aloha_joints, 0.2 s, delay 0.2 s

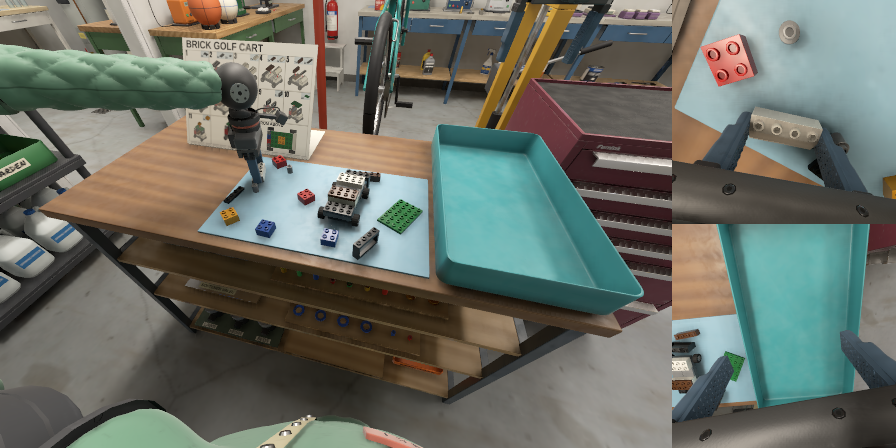R joints 120 52 -96 100 -69 104 -131, 736 -303 297, 0 0 -100, 0 -100 0, 110. L joints 114 57 -115 117 99 -80 -20, 686 283 28, 0 0 -100, -97 -23 0, 63. Torso joints 506. Camera 142 9 416, 69 8 -72, 11 -99 0
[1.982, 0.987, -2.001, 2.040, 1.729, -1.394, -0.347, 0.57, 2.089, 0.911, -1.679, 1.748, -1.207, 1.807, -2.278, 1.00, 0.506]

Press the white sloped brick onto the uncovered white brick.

[2.001, 0.935, -1.956, 2.051, 1.777, -1.423, -0.587, 0.48, 2.089, 0.911, -1.679, 1.748, -1.207, 1.807, -2.278, 1.00, 0.506]
